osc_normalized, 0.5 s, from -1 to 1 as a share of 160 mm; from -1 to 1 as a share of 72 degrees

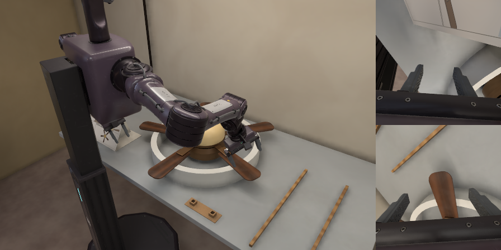R 394 -416 223, 37 -5 -93, -89 25 -38, 110. L 131 189 108, 20 -31 -93, 97 -8 23, 55. Base. Camera -311 -1025 944, 49 69 -53, 80 -60 -4

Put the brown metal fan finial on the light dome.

[0.000, 0.000, 0.000, 0.000, 0.000, 0.000, -1.00, -0.488, 0.639, -0.046, 0.070, 0.035, 0.044, 0.01, 0.000, 0.000, 0.000]
